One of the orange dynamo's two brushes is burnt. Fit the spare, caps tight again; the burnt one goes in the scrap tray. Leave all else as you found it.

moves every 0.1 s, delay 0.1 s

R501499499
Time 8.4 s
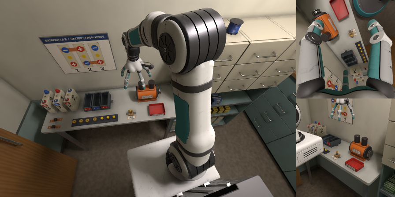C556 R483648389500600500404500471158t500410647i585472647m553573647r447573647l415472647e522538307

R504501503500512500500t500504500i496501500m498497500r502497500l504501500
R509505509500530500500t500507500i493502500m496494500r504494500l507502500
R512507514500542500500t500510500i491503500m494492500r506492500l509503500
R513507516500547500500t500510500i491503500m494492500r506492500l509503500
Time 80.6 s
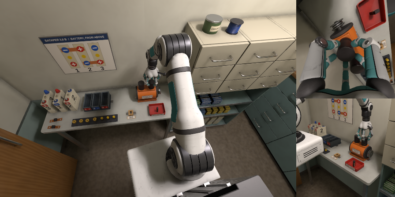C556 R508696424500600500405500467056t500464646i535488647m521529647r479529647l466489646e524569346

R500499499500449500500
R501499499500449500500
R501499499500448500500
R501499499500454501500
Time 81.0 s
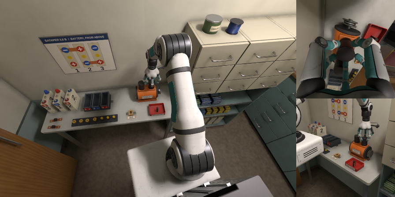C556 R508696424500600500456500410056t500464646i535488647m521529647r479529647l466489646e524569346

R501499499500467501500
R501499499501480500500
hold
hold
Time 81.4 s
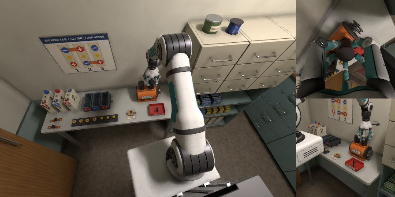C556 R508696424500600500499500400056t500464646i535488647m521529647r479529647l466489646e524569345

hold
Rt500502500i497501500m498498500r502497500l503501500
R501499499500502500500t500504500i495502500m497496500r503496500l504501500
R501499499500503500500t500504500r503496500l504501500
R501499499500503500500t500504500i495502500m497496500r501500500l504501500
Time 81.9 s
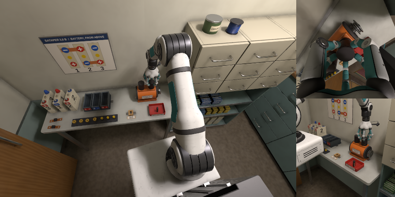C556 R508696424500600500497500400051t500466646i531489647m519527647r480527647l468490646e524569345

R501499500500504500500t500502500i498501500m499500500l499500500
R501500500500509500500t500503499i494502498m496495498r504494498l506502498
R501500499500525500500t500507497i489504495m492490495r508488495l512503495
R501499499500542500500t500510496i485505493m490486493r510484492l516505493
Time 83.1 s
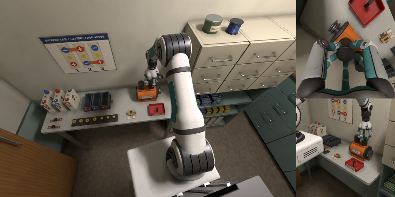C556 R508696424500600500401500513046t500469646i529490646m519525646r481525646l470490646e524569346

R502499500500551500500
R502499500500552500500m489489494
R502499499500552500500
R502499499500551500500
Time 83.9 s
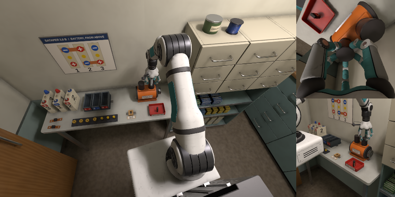C556 R508696424500600499513501599046t500469646i529490646m518525646r481525646l470490646e524570346

R502499499500551500500
R502499499500552500500r510487494l513506495
R501499499500552500500
R501499499500551500500
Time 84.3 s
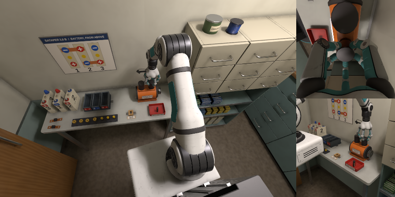C556 R508696424499600500580501561046t500469646i529490646m518525646r481525646l470490646e524570346

R501499499500551500500
R501499499500552500500
R501499499500552500500
R501499499500551500500
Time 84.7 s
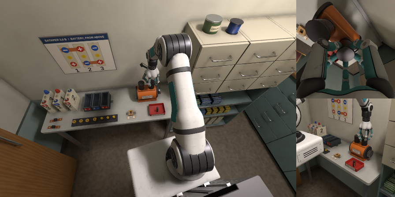C556 R508696424499600500599501487046t500469646i529490646m518525646r481525647l470490646e524570346

R501499499500551500500
R501499499500552500500
R501499499500546500500
R501499499500533500500
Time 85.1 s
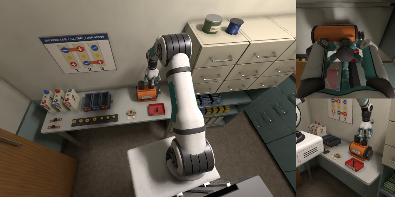C556 R508696424500600500561500421046t500469646i529490646m518525646r481526647l470490646e524570346

R501499499500520500500
hold
R501499499500502500500
hold
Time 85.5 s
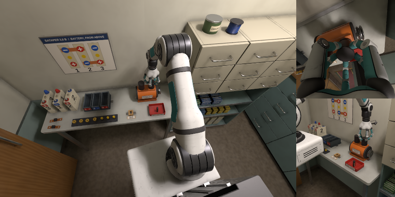C556 R508696424500600500540500408046t500469646i529490646m518525646r481526647l470490646e524570346

hold
R501499499500499500500t500505498i493503497m494494497r505492497l508503497
R501499499500498500500t500501500i499500500m499499500r501499500l501500500
R500499499500497500500t500499500i501500500m501500500r500501500l499500500
R500499499500497500500m501500500
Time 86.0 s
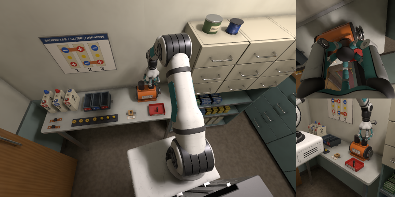C556 R508696424500600500541500409048t500468646i529490646m518525647r481526647l469490646e524570346

R501499499500496500500t500499500m500501500r500501500l499500500
R501499499500491500500t500499500i501499500m500501500
R501499499500474500500t500498500i502499500m501502500r499502500l498500500
R501499499500457500500l498500500
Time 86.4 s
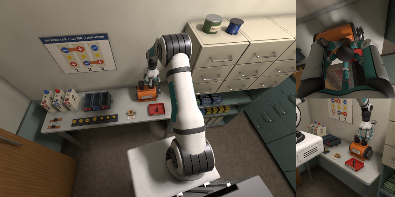C556 R508696424500600500548500412051t500467646i531490647m519527647r480527647l468489647e524570346

R501499499500450500500
R500499499500449501500i502500500m501501500
R500500499500449501500t500499500
R501500500501449500500
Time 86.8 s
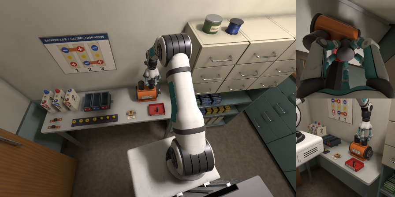C556 R508696424500600500594500465054t500465646i533489647m520528647r479529647l466489647e524570346

R501499500501449500500
R501498499500449500500
R501499499500448500500
R501499499500448500500r500500499
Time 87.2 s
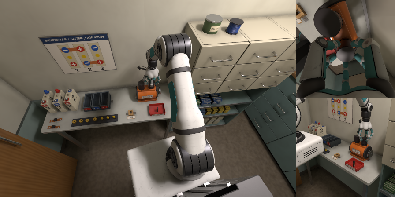C556 R508696424500600500591500541055t500464646i534489647m521529647r479529647l466489647e524570346

R501499499500449500500
R501499499500449500500
R501499499500449500500
R501499499500449500500
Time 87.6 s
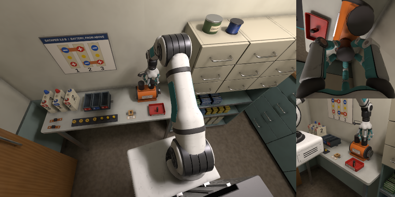C556 R508696424500600500535500594055t500464646i534489647m521529647r479529646l466489647e524570346

R501499499500449500500
R501499499500449500500
R501499499500448500500
R501499500500448500500
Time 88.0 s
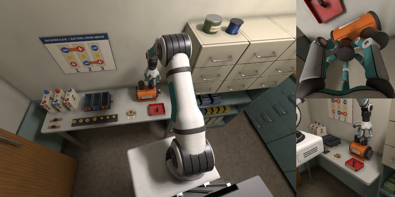C556 R508696424500600500459500591055t500464646i534489647m521529647r479529646l466489647e524570346

R501499500500449500500
R501499499500449500500
R501499499500449500500
R500499499500449500500
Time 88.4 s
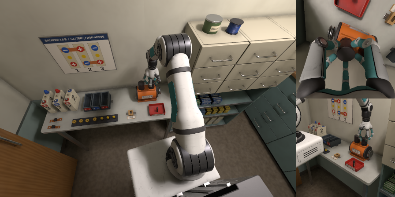C556 R508696424500600500406500535055t500464646i534489647m521529647r479529646l466489647e524570346

R500499499500449500500
R501499499500448500500
R501499499500448500500
R501499499500449500500
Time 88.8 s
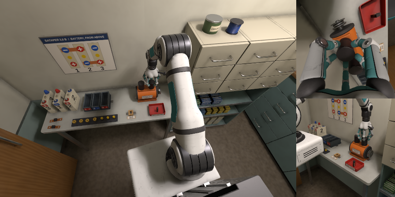C556 R508696424500600500409500459055t500464646i534489647m521529647r479529646l466489647e524570346

R501499499500449500500
R501499499500449501500
R501499499500455501500
R501499499501467500500
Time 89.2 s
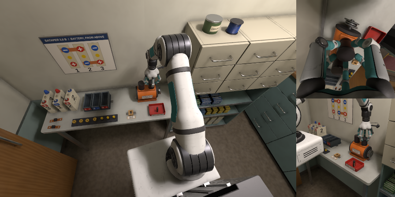C556 R508696424500600500465500406055t500464646i534489647m521529647r479529646l466489647e524570346

R501499499501480500500
R501499499500491500500
hold
hold
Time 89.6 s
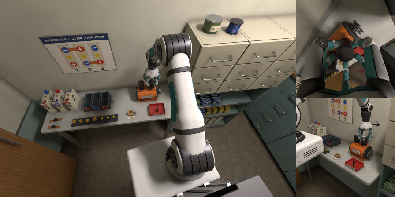C556 R508696424500600500499500400055t500464646i534489647m521529647r479529646l466489647e524570346

R500499499500502500500t500501500i499500500m499498500l502500500
Rt500505500i495501500m497495500r502497500l505501500
R501499499500502500500
R501499499500503500500t500505500i495502500m496495500r502497500l505502500
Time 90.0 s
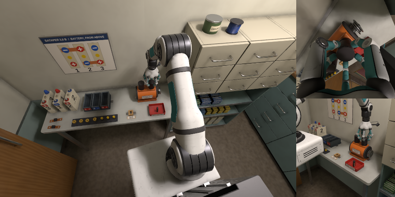C556 R508696424500600500497500400053t500466646i533489647m520527647r479528646l468489647e524570346

R501499499500505500500t500499500i500501500m499499499r503497500l501500500
R501499499500509500500t500502499i498501499m498497498r501499500l503501499
R501500499500525500500t500506498i492503497m494492496r504495498l508503497
R501500500501543500500t500511496i486505494m491487494r507490495l514504494
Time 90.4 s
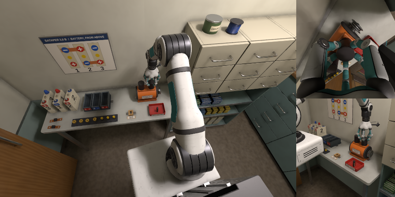C556 R508696424500600500489500401049t500467647i531490647m519526647r481526647l469490647e524570346

R501499499501550500500t500512496i483506493m489485493r509487494l517505493
R501499499500551500500i484505493
R501499500500552501500r508488494l516504493
R501499500500552500500t500511495
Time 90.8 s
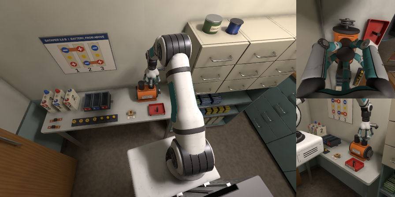C556 R508697424500600500427500432046t500469647i529490646m518525647r482525646l470491647e524570346

R501499499500551500500
R501499499500551500500
R501499499500552500500
R501499499500552500500
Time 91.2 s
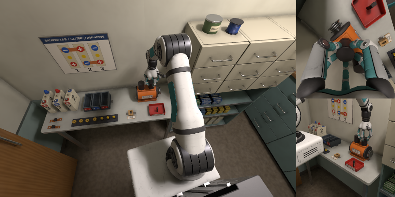C556 R508697424500600500400500503046t500469646i529490646m518525647r482525646l470491647e524570346

R501499499500551500500
R501499499500551500500
R501499499500552500500
R501499499500552500500
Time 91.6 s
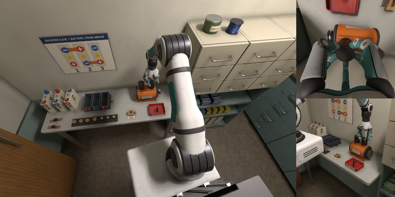C556 R508697424500600500432500573046t500469646i529490646m518525647r482525646l470491647e524570346

R501499499500551500500
R501499499500551500500
R501499499500552500500
R501499499500552500500
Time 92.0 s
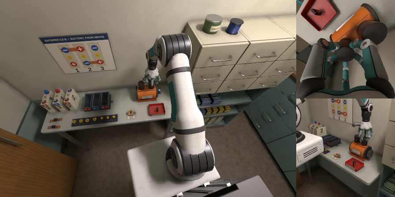C556 R508697424500600500504500600046t500469646i529490646m518525647r482525646l470491647e524570346

R501499499500551500500i485506494
R501499499500551500500
R501499499500551500500
R501499499500552500500
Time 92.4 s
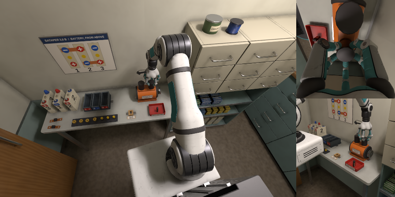C556 R508697424500600500573500568046t500469646i530490646m518525647r482525646l470491647e524570346

R501499499500552500500
R501499499500551500500
R501499499500551500500
R501499499500552500500
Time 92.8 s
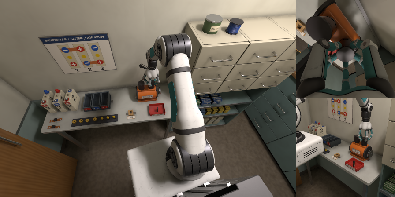C556 R508697424500600500600500496046t500469646i530490647m518525647r482525646l470491647e524570346

R501499499500552500500
R501499499500551500500
R501499499500545500500
R501499499500533501500
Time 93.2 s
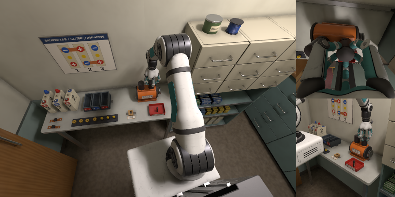C556 R508697424500600500568500427046t500469646i530490647m518525647r482525646l470490647e524570346

R501499499500520501500
R501499499500509500500
hold
hold
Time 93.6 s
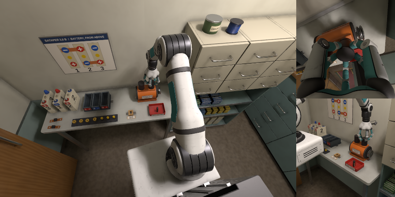C556 R508697424500600500539500408046t500469646i529490646m518525647r482525646l470490647e524570346

R501499499500499500500t500509497i488505495m493488495r507490495l513502495
R501499499500498500500t500503499i495502498m497495498r503496498l505501498
R501499499500497500500t500499500i500499500m501500500r500501500l500501500
R501499499500497500500i501500500l499500500
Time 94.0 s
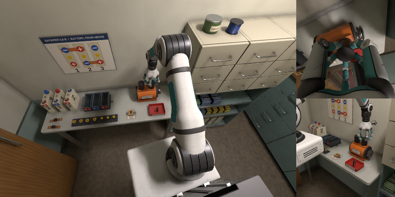C556 R508697424500600500540500408047t500468647i530490647m518525647r481525646l470490647e524570346

R501499499500496501500i501500500m501501500r500501500
R501499499500491501500t500499500r500501500l499500500
R501499499500475500500t500498500i502499500m501502500r499502500l498500500
R501499499500458500500t500497500m501502500r499502500l497500500
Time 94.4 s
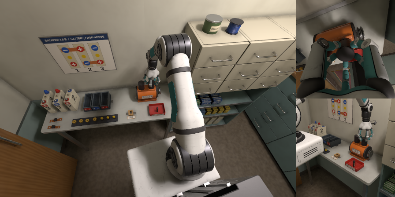C556 R508697424500600500548500412050t500467647i532490647m519527647r480527646l468489647e524570346

R500499500500451500500
R501499500501449500500t500499500i501500500m502502500
R501499499500449500500i501500500
R501499499500450500500
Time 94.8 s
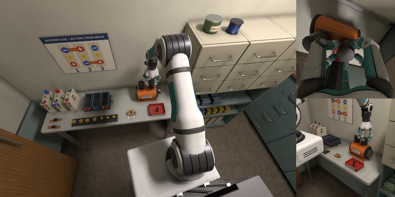C556 R508697424500600500593500464055t500464647i533489647m520529647r479528646l466489647e524570346

R500499499500450501500
R501499499500449501500m500499499
R501499499500450500500
R501499499500460500500
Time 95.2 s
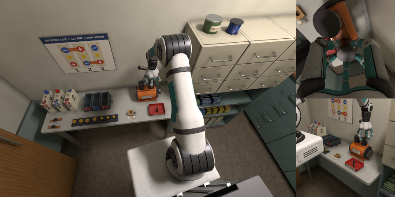C556 R508697424499600500592501539056t500464647i534489647m522530647r479529646l466489647e524570346

R501499499500472500500
R501499500500485500500
R501499500500495500500
R501499499
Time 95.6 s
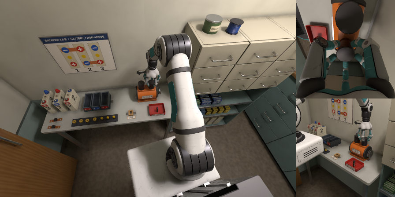C556 R508697424500600500566500575055t500464647i534489647m521529646r479529646l466489647e524570346

hold
Rt500501500i498501500m499500500r500499500l502500500
R501499499500501500500t500505500i495502500m497497500r502496500l505501500
R501499499500502500500t500505500i495502500r503496500l506501500
R501499499500502500500t500505500i494502500m497496500r503496500l506502500
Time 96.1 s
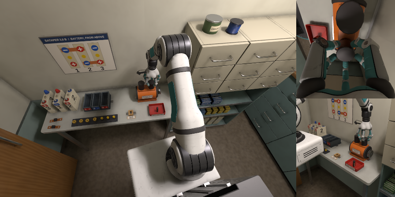C556 R508697424500600500566500575053t500465647i532490647m520528646r480528647l467489647e524570346

R501499499500502500500t500500499i499500499m497496500r501500500l501500499
R501500499500504500500t500508497i488504495m494492496r506491496l511503495
R501500499500507500500t500517492i476508488m487482489r513481489l523507488
R501499499500522500500t500524488i467511480m481474482r519473481l532510481
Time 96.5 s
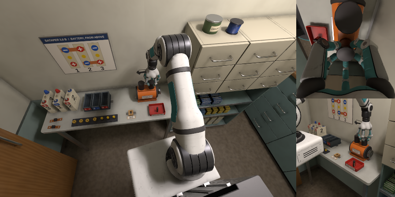C556 R508697424500600499569500572048t500468646i531490647m519526647r482526647l470490647e524570346

R501499499500541500500
R501499499501550500500i468511481
R501498499501552500500
R501498500500552500500r518475483
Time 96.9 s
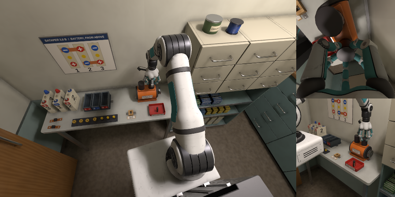C556 R508697424500600500596500528045t500470646i529490646m518525646r482524646l471491646e524570346

R501498500500552500500
R501498499500548500500
R501498499500540500500
R501498500500531500500i469513481r517474482l531508482
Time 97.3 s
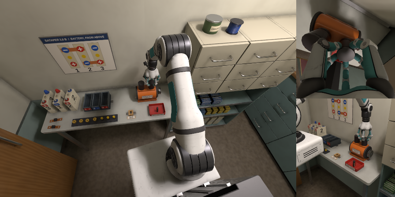C556 R508697424500600500589500453045t500470646i529489646m518525646r483525646l471492646e524570346

R501498500500522500500
R502498500500514500500i469515481m479476482r515472483l531505483
R502498500500507500500i470516481m477478482r512470483l531501483
Ri470518481m476479482r511470483l532499483
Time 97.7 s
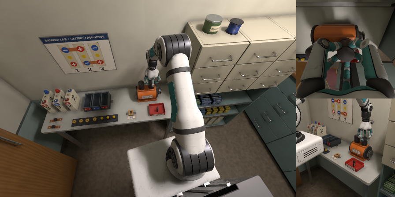C556 R508697424500600500568500426045t500470646i528487646m522522646r487527645l471496646e524570346

Ri471519481m475480483r510469483l533498483
hold
Rt500512495i484509492m487488493r507485493l517501493
R501498500500503500500t500501500i499500500m500499500r501500500l500501500
Rt500499500i501500500m501500500r500501500l499500500
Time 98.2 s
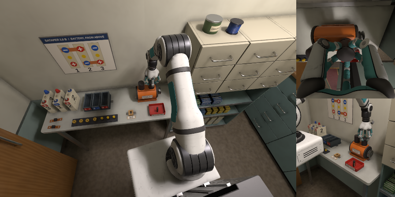C556 R508697424500600500567500426046t500469646i529486646m522522646r487527646l470496646e524570346

Rm500501500r499500500
Rt500499499
R501499499500501500500i501500499m500501499r499499499l500499499
R501494499t500495500i505499500m502504500r497503500l497497500
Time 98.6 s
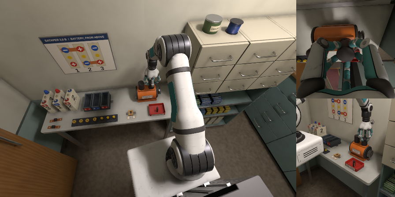C556 R508697424500600500565500424050t500467646i530486646m523524646r486530646l468496646e524570346

R501486499t500491501i510499500m503509500r491506500l491493500
R501475498t500489501i512499501m504511501r489508501l488490500
R502465496i509500500m502509500r491505500l491493500
R502458491l496496500
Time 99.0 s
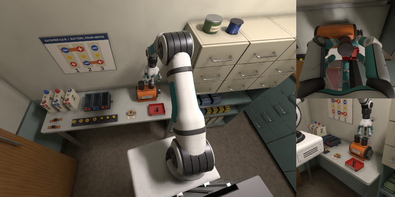C556 R508689424500600500565500424069t500457647i540485647m526533646r477535647l459488646e524567344

R503457484t500498500m500503500r498501500
R503460477
R504466472
R504473475i500501500
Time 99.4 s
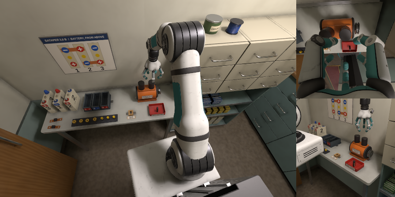C556 R509672416500600500565500424075t500455647i543485646m526536646r474537646l457486646e526555334

R504481481
R502489489
R501495495
hold
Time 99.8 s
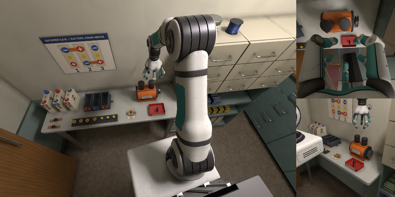C556 R510665410500600500565500424075t500455647i543486646m526536646r473537646l457486646e528547325

hold
hold
hold
hold
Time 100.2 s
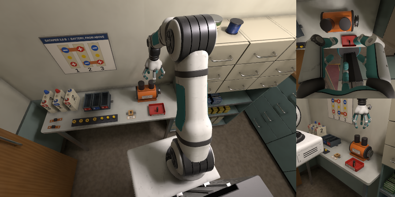C556 R510665409500600500565500424075t500455647i543486646m526536646r473537646l457486646e528547325

hold
hold
hold
hold
